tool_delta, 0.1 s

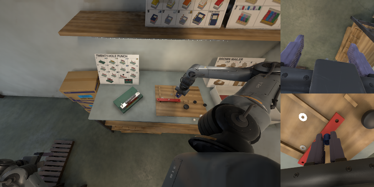R 335 712 425, 0 100 0, 70 0 -71, 15. L -537 661 -63, 0 100 0, 0 0 100, 94. Base. Camera 812, 0 85 53, 100 0 0

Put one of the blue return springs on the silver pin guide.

R451465493500500500485 L500500500 B500500500
